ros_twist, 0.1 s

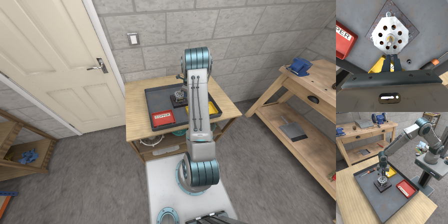R 618 -145 110, -1 1 -100, 74 -67 -1, 8. Base. Camera -3 135 756, 60 -13 -79, -21 -98 0

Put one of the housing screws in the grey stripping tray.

twist: {linear: {x: 0.004, y: -0.006, z: 0.115}, angular: {x: 0.00, y: 0.00, z: 0.00}}
gripper: {position: 0.000}
cmd_vel: {linear: {x: 0.000, y: 0.000}, angular: {z: 0.00}}
